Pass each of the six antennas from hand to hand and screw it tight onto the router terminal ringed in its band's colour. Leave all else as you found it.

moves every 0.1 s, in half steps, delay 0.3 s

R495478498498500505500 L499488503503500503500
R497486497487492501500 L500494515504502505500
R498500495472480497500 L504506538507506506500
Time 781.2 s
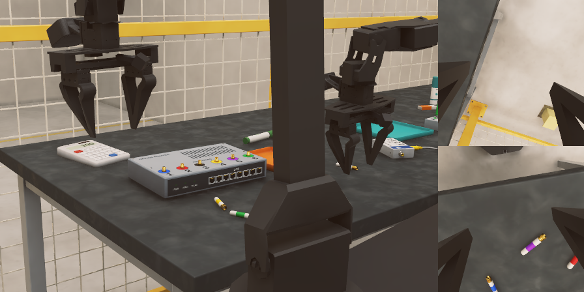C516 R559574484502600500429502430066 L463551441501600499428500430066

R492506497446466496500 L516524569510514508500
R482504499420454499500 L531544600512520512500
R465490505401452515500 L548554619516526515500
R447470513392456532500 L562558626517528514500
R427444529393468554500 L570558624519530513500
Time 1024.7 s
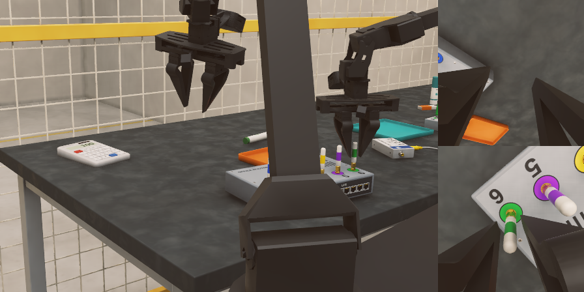C516 R565578515501600496412499453019 L491551488494598521418484555036

R495486498500352509500
R496486500500352509500
R496486500500352509500
R495486498500352509500
R495486498500352509500
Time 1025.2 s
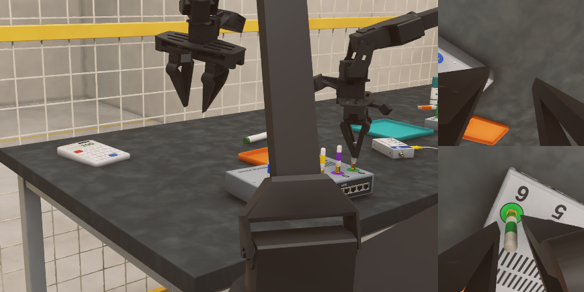C516 R565579515501600497492497400019 L491551488494598521418484555036

R495484498500354509500
R495484498500354509500
R495484498498352510500
R495486498498352510500
R495486498498352510500
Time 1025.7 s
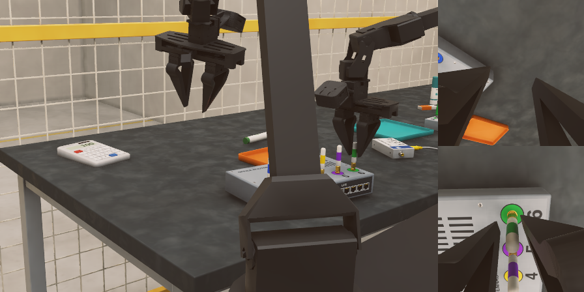C516 R565579515501600497585497448019 L491551488494598521418484555036

R495486498500354509500
R495484498500354509500
R495484498500354509500
R495484498500352509500
R495484498500360509500
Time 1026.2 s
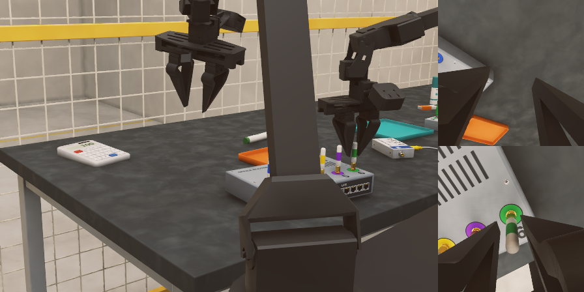C516 R565579515501600496578501562019 L491551488494598521418484555036

R495484498499402507500
R495484498500448504500
hold
R495484498
R495484498500506504481
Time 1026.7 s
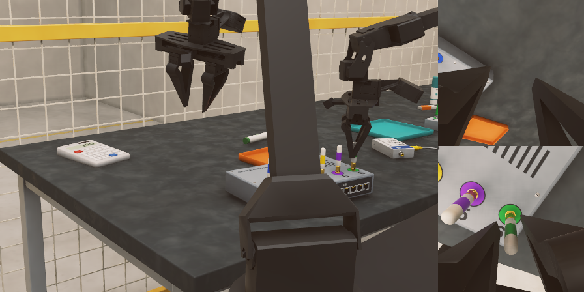C516 R565579515502600497513503599019 L491551488494598521418484555036

R495484498501548502500
R497484497500598500500
R497484499501634497500
R497484499501644497500
R497484499501646497500
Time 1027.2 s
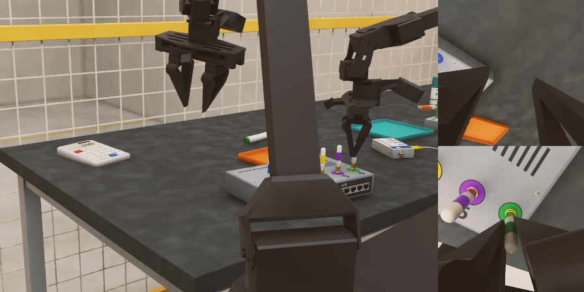C516 R566579515502600496546502589008 L491551488494598521418484555036

R497484499501646497500
R497484499501648497500
R497484499501648497500
R497484499503648497500
R497484499503646497500
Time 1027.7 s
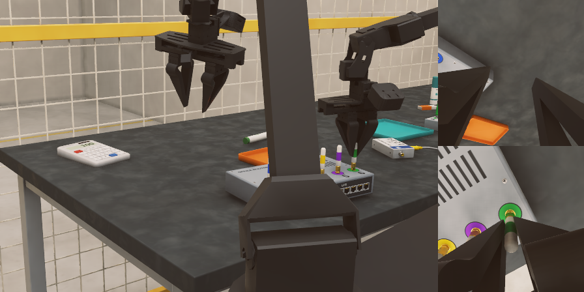C516 R566579515502600496600498499008 L491551488494598521418484555036

R497484499503646497500
R497484499501646497500
R497484499501646497500
R497484499501646497500
R497484499501648497500
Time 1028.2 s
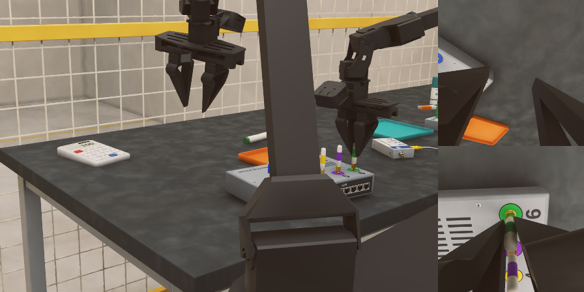C516 R566579515502600496553496416008 L491551488494598521418484555036

R497484499501648497500
R497484499501648497500
R497484499501646497500
R497484499501646497500
R497484499501646497500
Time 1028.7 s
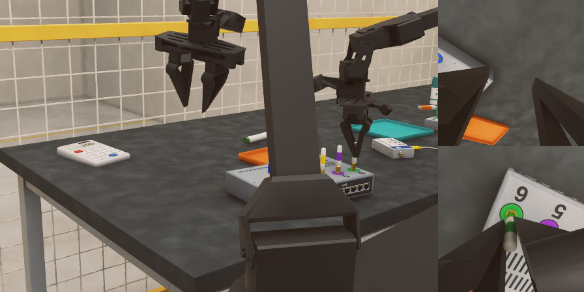C516 R566579515502600496448498415008 L491551488494598521418484555036

R497484499501646497500
R497484499501648497500
R497484499501648497500
R497484499501632497511
R497484497501548502500
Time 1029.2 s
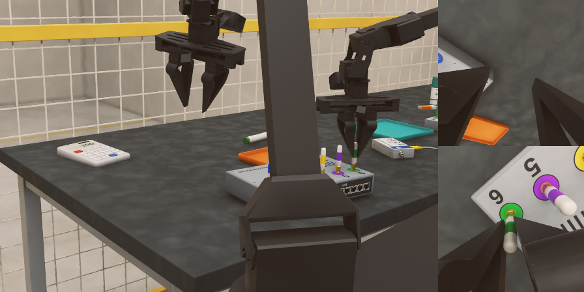C516 R566579515502600496400502508008 L491551488494598521418484555036

R497484497500454504500
R495484498499384507500
R495484498497358508500
R495484498498352510500
R493484499498352510500
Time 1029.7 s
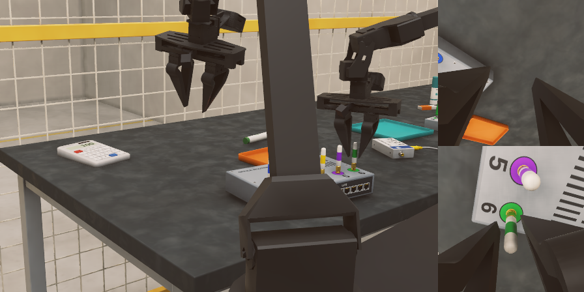C516 R566579515502600496402503517019 L491551488494598521418484555036

R493484499498352510500
R495484498498352510500
R495484498498352510500
R495484498498354510500
R495484498498354510500
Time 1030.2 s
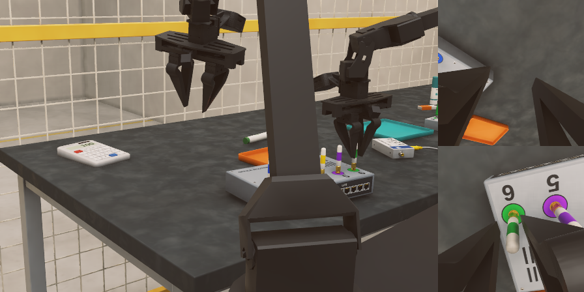C516 R566579515503600496432499426019 L491551488494598521418484555036

R495482498498354510500
R495482498498352510500
R495482498498352510500
R495482498498352510500
R495482498498352510500
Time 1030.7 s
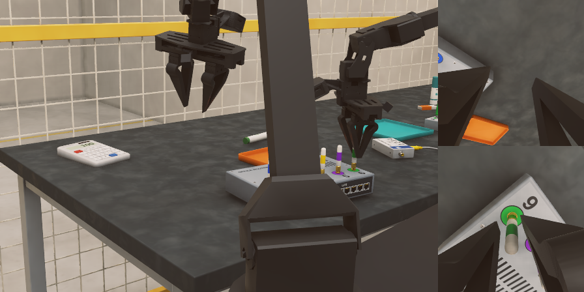C516 R566579515503600496535496406019 L491551488494598521418484555036

R495482498498352510500
R495484498498352510500
R495482498498352510500
R495482498498352510500
R494482496498352510500
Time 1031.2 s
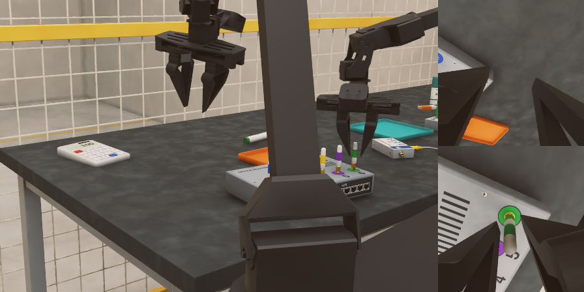C516 R566579515503600497600497501019 L491551488494598521418484555036

R494482496498354510500
R494482496498354510500
R495482498498360510500
R493482499497402508500
R493482499499448507500
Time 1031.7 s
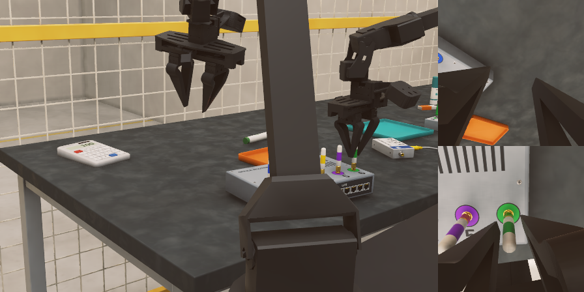C516 R566579515503600497544502590019 L491551488494598521418484555036

hold
hold
R493482499499546503481
R493482499501594502500
R493482499502630499500
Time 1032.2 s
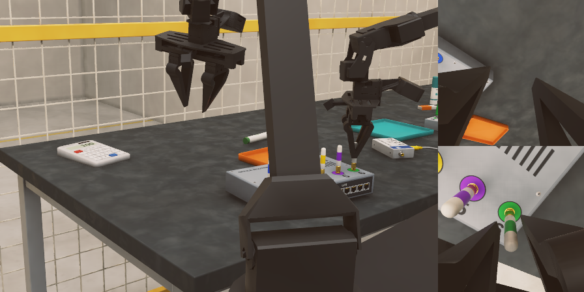C516 R566579515503600497513503599019 L491551488494598521418484555036

R494482501502638499500
R494484501502640499500
R494484501502640499500
R495484502502640499500
R495484502502640499500
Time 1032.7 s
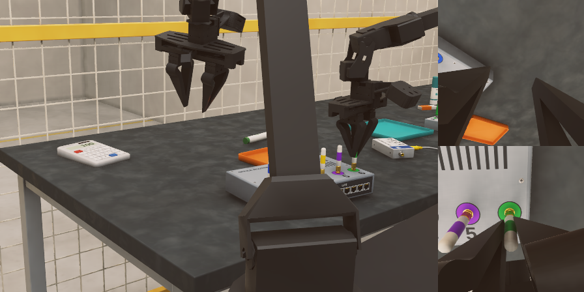C516 R566579515502600496583500556008 L491551488494598521418484555036

R495484502503640497500
R495484504503640497500
R495484502503640497500
R495484502501640497500
R496484502501640497500
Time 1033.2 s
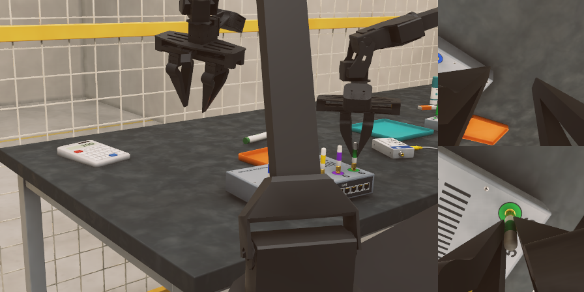C516 R566579515502600496590497456008 L491551488494598521418484555036

R496484502501640497500
R496484502501640497500
R498484501501638497500
R498484501501638497500
R497484499503640497500
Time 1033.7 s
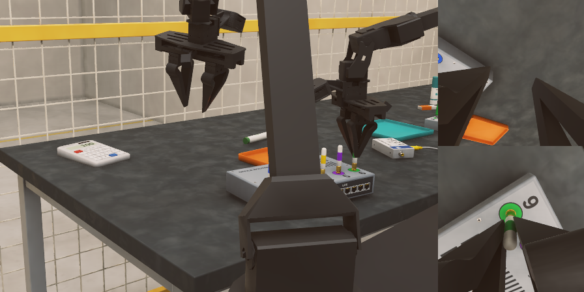C516 R565579515502600496496496400008 L491551488494598521418484555036

R497484499503640497500
R497484499504640498500
R497484499502638499500
R498484496502640499500
R498484496502640499500
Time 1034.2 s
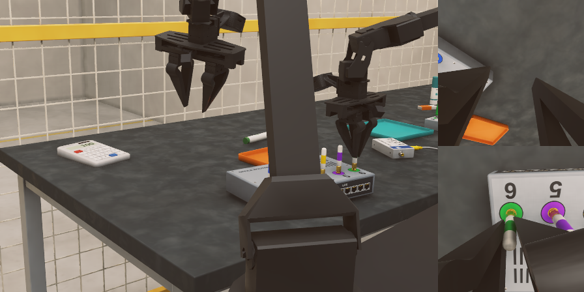C516 R566579515502600496411500454008 L491551488494598521418484555036

R498482495502632499500
R496482495501594502500
hold
R497482497500516504500
hold
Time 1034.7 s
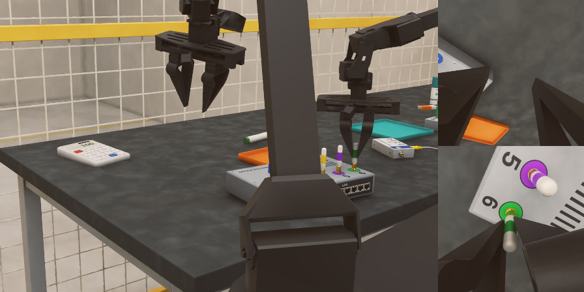C516 R566579515503600497407504538008 L491551488494598521418484555036

R497482497500502504514 L502478504507498501494
L516482506514486502500
R495476498 L535490508521470503500
R491448500500500509500 L568502509536450501500
R489418501499498516504 L598514508549438497500
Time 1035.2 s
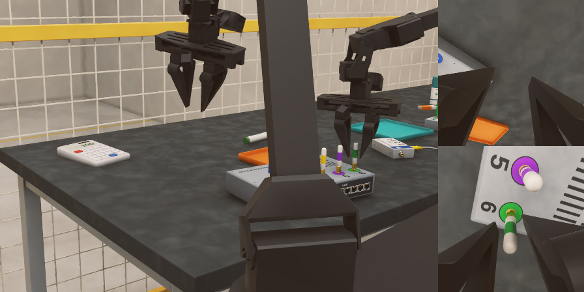C516 R566579515503600497410504544022 L491553488493597522415483550030

R489396501499480522500 L620524502558436487500
R492386502498456529500 L630530495561444479500
R500402500502428534500 L628528486557456470500
R504426500507410539504 L613528479550468466500
R507442501510400542500 L578534484534482473500
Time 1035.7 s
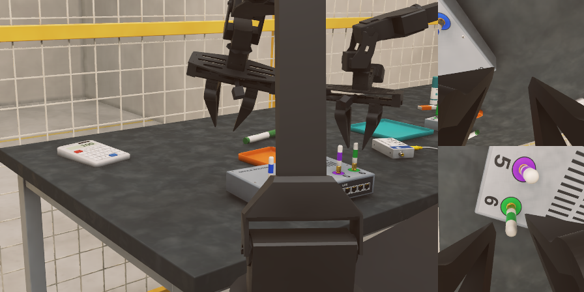C516 R566571515498600496406499535026 L509561488485590541402481505030

R507450501516396543500 L543538493517494485500
R507458501520396544500 L516524501
R505464502525398546500 L503514503
R503472503532398545500
R502478504536400545500
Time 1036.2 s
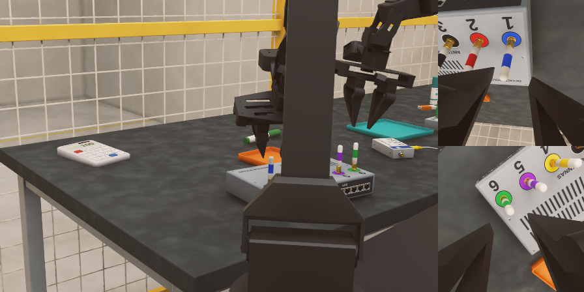C516 R568564516478597494410477463030 L524571485491582557401498487030

R502484504541402545500
R502488505545404545500
R504492505549408546500
R503500507549416544500
R500516504537442532500
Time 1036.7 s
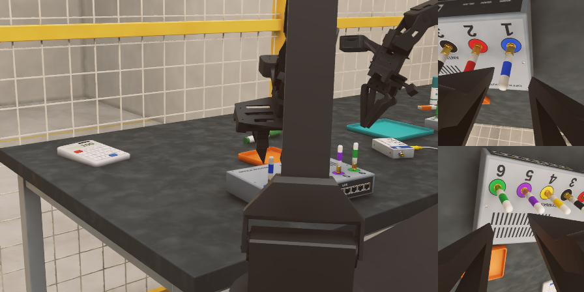C516 R569565516455589493475480405030 L524572485491582557401498488030

R497530503521470517500
R495524502
hold
R497506499501498502500
R497498499
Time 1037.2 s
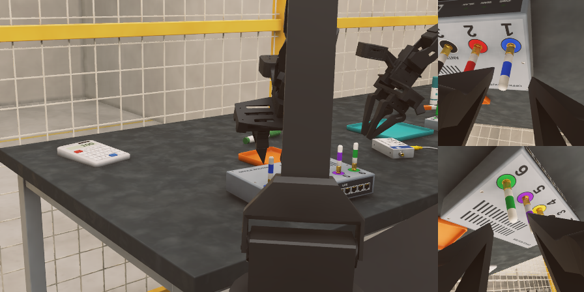C516 R569570517444583494509498400030 L524572485491582557401498488030

hold
R496496500499500503492 L502496505503500501492
R489498501500500504500 L501504517504500500500
R480502500 L503514531
R473518499500502504500 L503524540
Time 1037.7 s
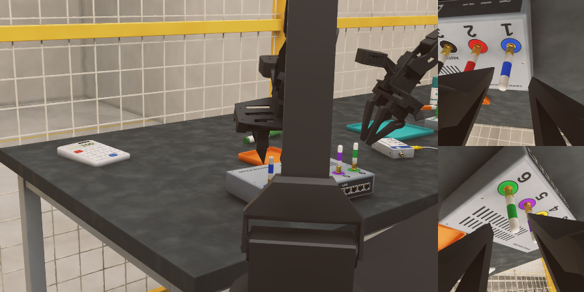C516 R569571517444583494510499400024 L524572485491582557401498488022

R468528497 L501528546506502499500
R463528497 L499524540
R465520496 L496514535506502499500
R470510496 L496500526
R474500496501500506478 L498490521506500499478
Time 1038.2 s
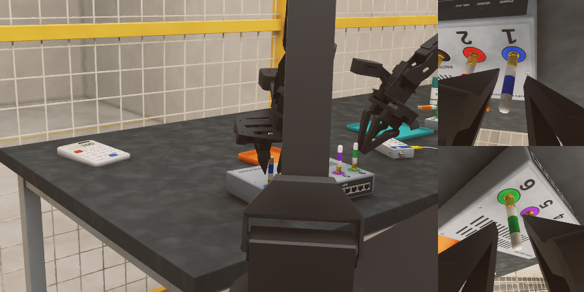C516 R566579517445583494509499400022 L524580490491582557401498488022

R479494497
L500484513
hold
R481486498 L496482511
R471480494 L486470504506502499500
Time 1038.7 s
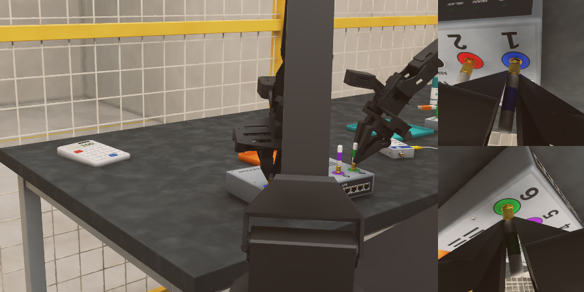C516 R565581516444583494509499400008 L524582492492582557401498488008

R459476488500502504500 L474458496
R443474482 L459454488509502500500
R431472474499502507500 L445454481509502500500
R423472471 L434454480
R416472470 L425456480
R410470471 L418456478511498499500
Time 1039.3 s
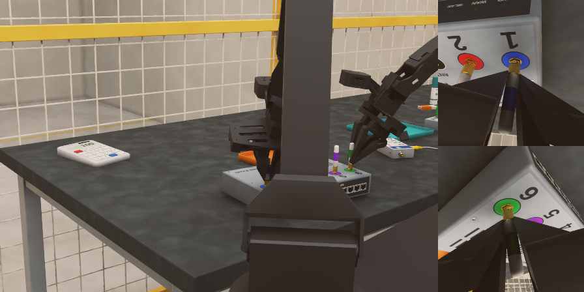C516 R560581515446584495507499400008 L520582489492582556400497491008

R403470472500502509500 L414458480511498499500
R398468479 L407464485509498500500
R394466494 L404470498507496501500
R396464519 L407472523
R404464546 L416472547
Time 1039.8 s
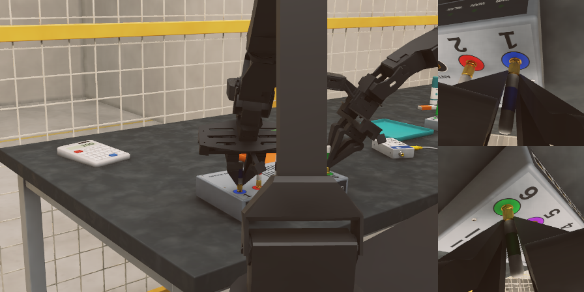C516 R546581508446584495506498400008 L505582483493583556400496494008

R413464573 L428472573
R420464594 L438472586509498500500
R425464605499506512500 L445470591509500500500
R432462602 L452470592509502500500
R435460594498508510500 L455470589
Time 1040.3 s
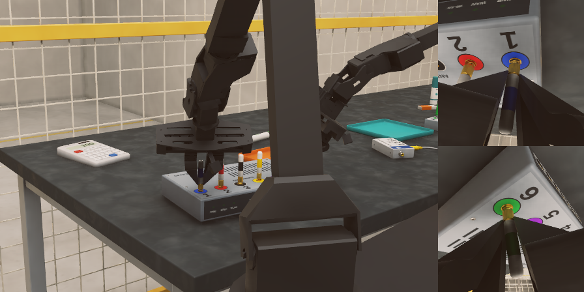C516 R531581513446584494508499400008 L489582488492583555400496492008

R437460593 L460468586509502500500
R441458591501508511500 L464468580
R447458581 L470468573508504503500
R452462568501506511500 L472472563508504503500
R457466559 L476474557
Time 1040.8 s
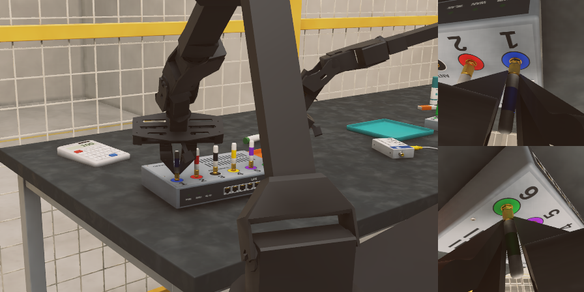C516 R522581526446584495506498400008 L481582501493583555400497493008

R465466549 L483474545
R474466540502504510500
hold
hold
R489452514501512511517 L502482510505510502516
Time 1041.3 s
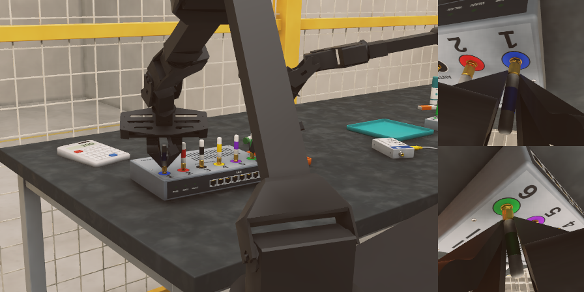C516 R516581534445583495505498400007 L475582509493583556400496494008

R494438505501518513500 L500482504504516500500
R502424499501516513500 L498456496507514501500
R514406492502508510540 L493422484507504501500
R529378502502502510540 L486386465507498501500
R548364522501504506511 L487352447504494500540
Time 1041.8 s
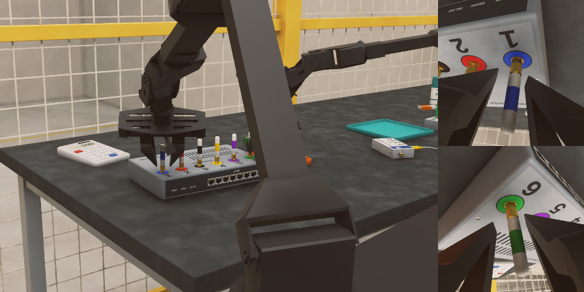C516 R515581537444583499497497400024 L476582510497583556400495501024

R564358554502510504500 L483346424497488499540
R576362580500514500500 L479358406489478496512
R586378597499518498500 L474394404485472496500
R595394606498520495500 L470430415485470496500
R605416608499522494500 L476460443490478498500
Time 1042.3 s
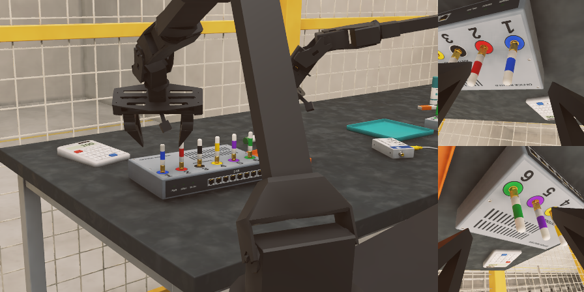C516 R524567539445584502494498400066 L474566500497584553400498497064

R608436607498524492500 L483470468
R594452591499520494500
R576462569498516496500
R547464540500510500500
hold
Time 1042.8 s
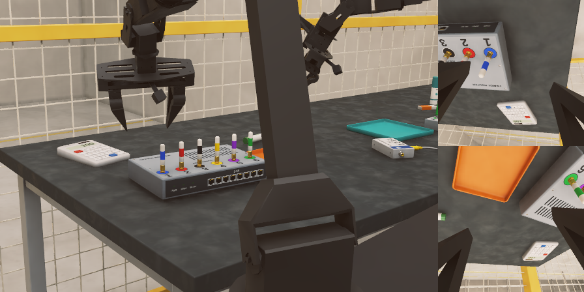C516 R543556560454588508479498402066 L470560487493590543402501482066

hold
hold
R501462497
hold
hold
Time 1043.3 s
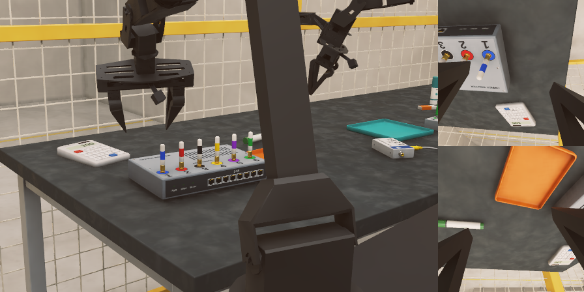C516 R551557567458590510473498404066 L470560487493590543402501482066

hold
hold
hold
hold
hold
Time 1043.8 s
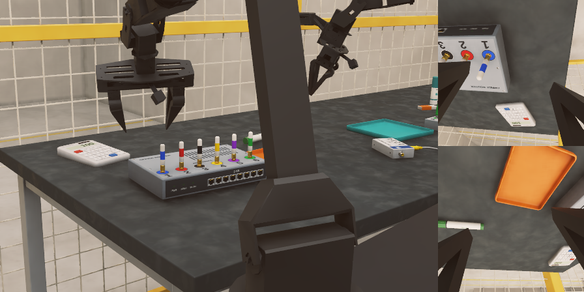C516 R551557567458590510473498404066 L470560487493590543402501482066

hold
hold
hold
hold
hold
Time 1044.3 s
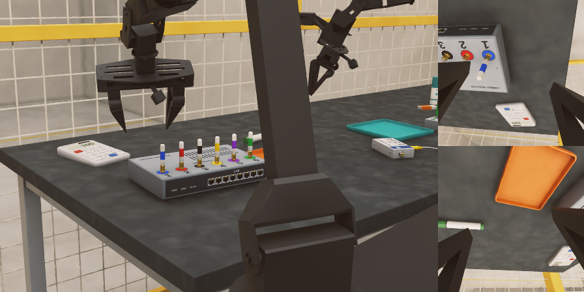C516 R551557567458590510473498404066 L470560487493590543402501482066

done
